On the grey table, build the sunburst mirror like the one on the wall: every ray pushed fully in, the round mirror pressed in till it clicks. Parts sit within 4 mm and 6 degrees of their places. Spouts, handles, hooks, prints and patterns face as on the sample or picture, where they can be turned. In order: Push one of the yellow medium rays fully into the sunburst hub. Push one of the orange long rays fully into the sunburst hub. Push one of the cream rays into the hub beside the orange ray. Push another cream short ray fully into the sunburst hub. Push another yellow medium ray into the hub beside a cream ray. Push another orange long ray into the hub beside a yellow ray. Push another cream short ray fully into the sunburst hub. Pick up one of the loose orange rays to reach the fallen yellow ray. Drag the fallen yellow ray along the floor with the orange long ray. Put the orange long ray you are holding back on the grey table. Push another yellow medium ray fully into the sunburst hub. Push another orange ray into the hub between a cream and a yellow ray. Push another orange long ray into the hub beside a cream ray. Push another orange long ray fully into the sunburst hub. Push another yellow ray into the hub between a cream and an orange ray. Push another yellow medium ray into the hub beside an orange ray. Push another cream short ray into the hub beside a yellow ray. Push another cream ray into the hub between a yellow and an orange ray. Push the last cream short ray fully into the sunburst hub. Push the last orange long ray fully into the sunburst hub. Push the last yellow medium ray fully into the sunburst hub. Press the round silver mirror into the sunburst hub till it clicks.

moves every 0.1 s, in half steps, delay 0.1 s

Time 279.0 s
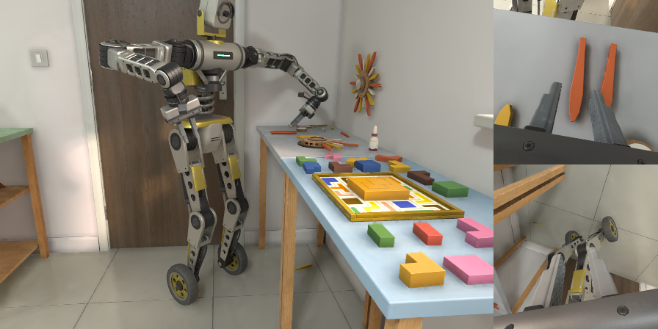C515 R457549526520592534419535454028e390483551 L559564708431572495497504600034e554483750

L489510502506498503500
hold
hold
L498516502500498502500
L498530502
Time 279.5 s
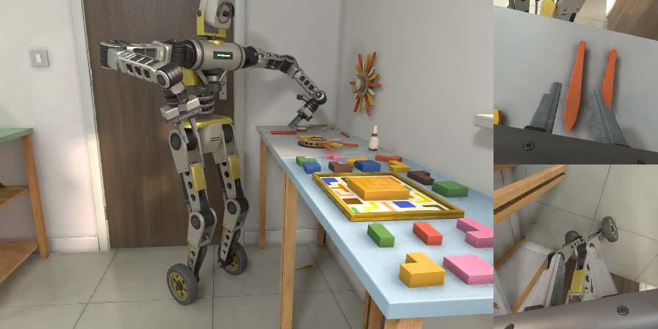C515 R457549526520592534419535454028e390483551 L557566709430571497496500600034e554484750

L498532502
L498526502
L498516500
hold
hold
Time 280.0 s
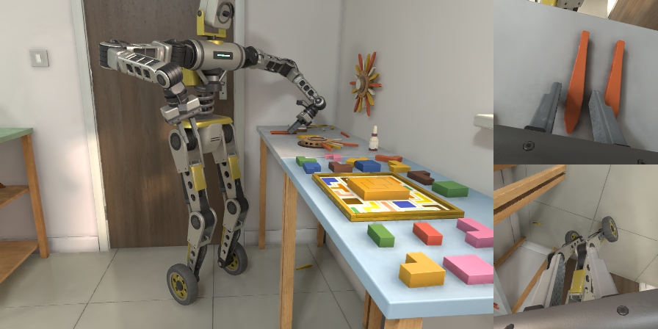C515 R457549526520592534419535454028e390483551 L557573709429570496495500600034e554490749

L500500500500500500479
hold
hold
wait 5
L500498500
L500488500
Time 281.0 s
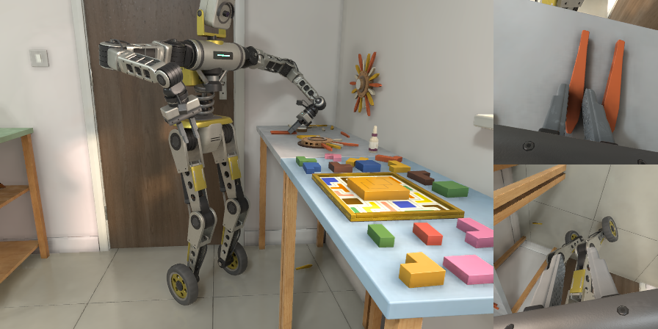C515 R457549526520592534419535454028e390483551 L557573709429570496495500600018e554490749

L498474500
L489452504
L476434508
L461428514e480416521
L453434514e475416518
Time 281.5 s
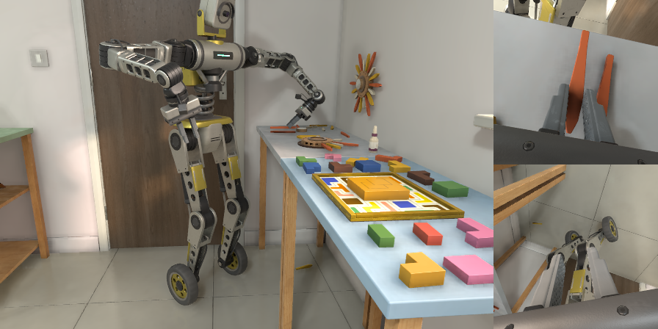C515 R457549526520592534419535454028e390483551 L554564710429571496495500600018e553479751

L468458509
L489486504
hold
hold
hold
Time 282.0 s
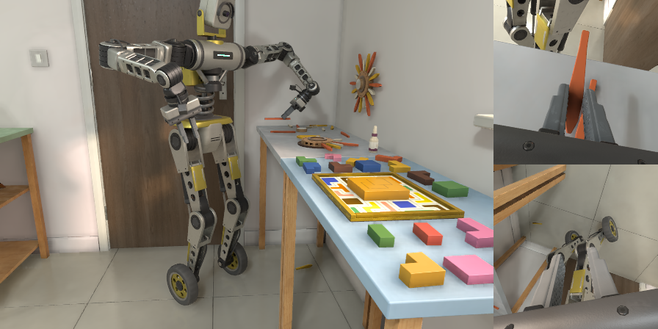C515 R457549526520592534419535454028e390483551 L548554712429570496495500600018e550468754

L493504503502498500500
L476510508506496501500
L453516516514492502500
L426522528522486504500
L400522538529480507500
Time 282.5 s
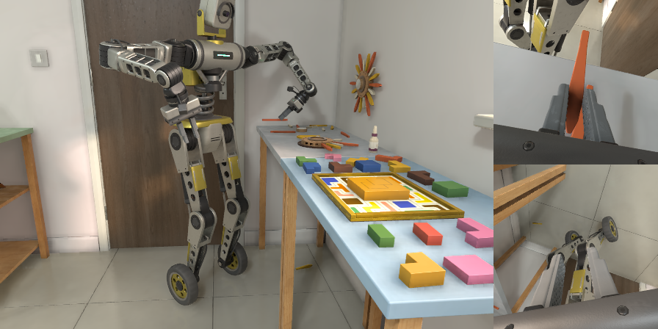C515 R457549526520592534419535454028e390483551 L542556714428570497491495599018e549466754

L379516545535474512500e502464488
L368504547540468517500e509462481
L362488548545462522500e512470480
L358472547546458526500e512480480
L356454547547456532500e516490478
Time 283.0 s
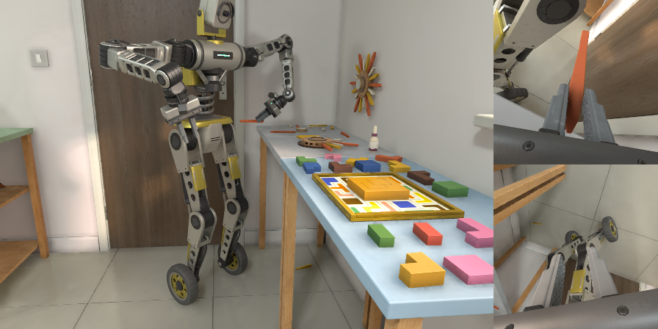C515 R457549526520592534419535454028e390483551 L510559726420560500469460586018e550458750

L357438541546454538500e517498483
L364422536544454542500e516506487
L378412528536458541500e514512490
L397410521528466537500e509516495
L419418513521476532500e506516499
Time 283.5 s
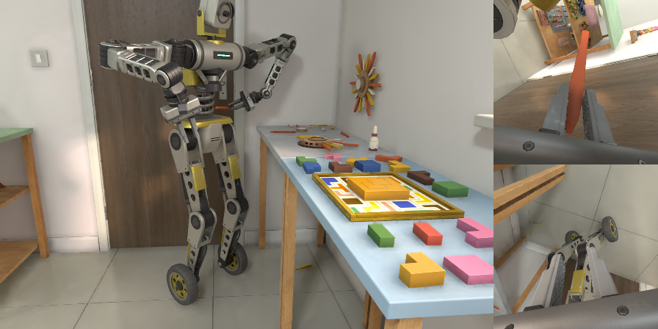C515 R457549526520592534419535454028e390483551 L476544736408536485461422549018e554457746

L444436507512484524500e504514501
L467460503508490515500
L488482502
L498496502500500502500
hold
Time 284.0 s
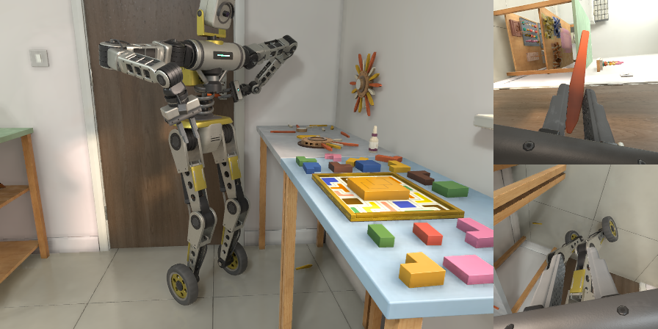C515 R457549526520592534419535454028e390483551 L459527739406519473473408529018e555460746

hold
L499510504496504497500
L499524508493506493500
L500544512488510486500
L501562516483514481500
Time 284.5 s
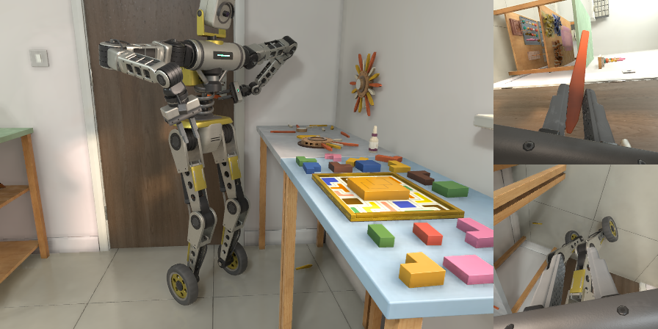C515 R457549526520592534419535454028e390483551 L459529740405520474472410532018e555461747

L501574516480516476500
L504578515478516474500
L506578511480516474500
L507580505480514474500
L508580499480514474500
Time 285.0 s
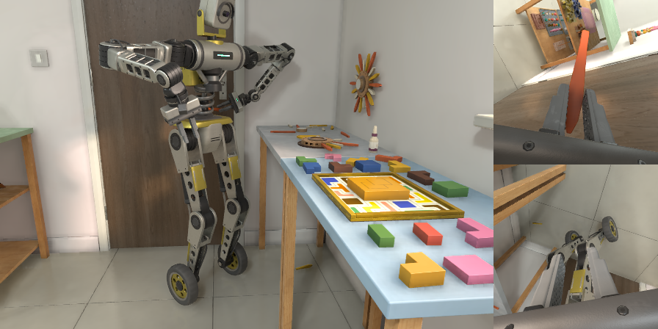C515 R457549526520592534419535454028e390483551 L460548744408536483461425553018e553471751

L511580498480514472500
L513578494480512472500
L516578490480512472500
L518578487480512472500
L519576483483510471500
